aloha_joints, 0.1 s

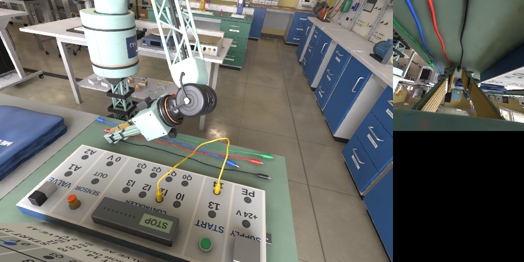R joints 46 77 62 -35 86 -27, 433 -700 827, -82 2 -57, -2 -100 0, 24. Torso joints 226. Camera 808 -1166 1279, -15 78 -61, 97 25 8
[0.804, 1.353, 1.089, -0.616, 1.509, -0.473, 0.13, 0.226]

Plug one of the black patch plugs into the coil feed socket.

[0.804, 1.354, 1.086, -0.616, 1.510, -0.473, 0.08, 0.226]
